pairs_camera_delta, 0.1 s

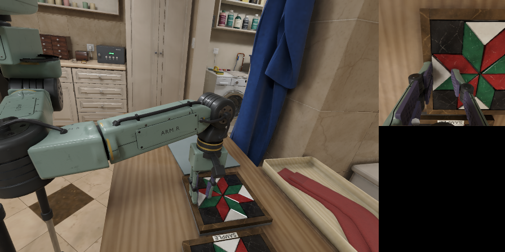R 34 186 538, -10 91 40, 96 -1 27, 32. Base. Camera 422, 10 -91 -40

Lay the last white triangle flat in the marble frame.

grip=+10
